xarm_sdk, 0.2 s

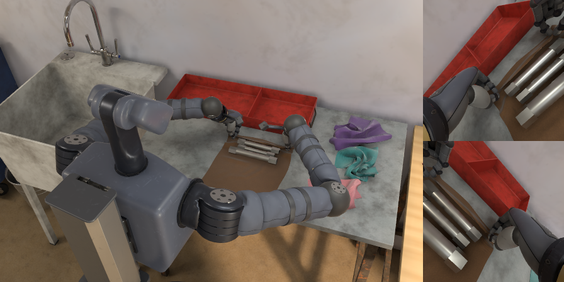R 643 -183 13, -1 0 -100, 94 34 -1, 0, tips 15 41 122, 17 54 123, 7 45 63, -10 43 56, -22 42 51. L 617 22 14, -1 -1 -100, -99 14 1, 0, tips 16 -39 123, 17 -53 124, 7 -45 63, -10 -43 56, -22 -41 51. Base. Camera -472 -558 1141, 62 39 -68, 48 -87 -6
right.set_servo_cartesian([643.4, -183.4, 13.2, -179.7, -0.1, 110.1])
right.set_gripper_position(0)
right.move_thumb(15.0, 40.7, 122.2)
right.move_index(16.5, 54.4, 123.4)
right.move_middle(6.5, 44.6, 62.5)
right.move_ring(-9.9, 43.4, 55.7)
right.move_little(-21.9, 41.7, 50.9)
left.set_servo_cartesian([617.5, 22.3, 13.7, 179.3, -0.5, -98.1])
left.set_gripper_position(0)
left.move_thumb(15.9, -39.2, 123.2)
left.move_index(17.0, -52.8, 124.0)
left.move_middle(6.5, -45.0, 62.5)
left.move_ring(-10.1, -42.8, 55.8)
left.move_little(-21.6, -41.4, 51.2)
base.move(0.0, 0.0, 0.0)

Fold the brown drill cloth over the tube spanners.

right.set_servo_cartesian([642.8, -185.8, 17.0, -182.2, 0.2, 110.1])
right.move_thumb(19.4, 66.7, 109.1)
right.move_index(22.2, 28.4, 109.4)
right.move_middle(6.5, 44.7, 63.0)
right.move_ring(-10.0, 43.7, 55.5)
right.move_little(-21.4, 41.4, 51.1)
left.set_servo_cartesian([616.2, 22.8, 16.5, 181.7, 0.0, -98.2])
left.move_thumb(18.8, -68.4, 108.8)
left.move_index(21.9, -26.2, 109.5)
left.move_middle(6.5, -44.3, 63.1)
left.move_ring(-10.3, -43.1, 55.3)
left.move_little(-21.2, -41.4, 51.3)
base.move(-0.1, 0.0, 0.0)
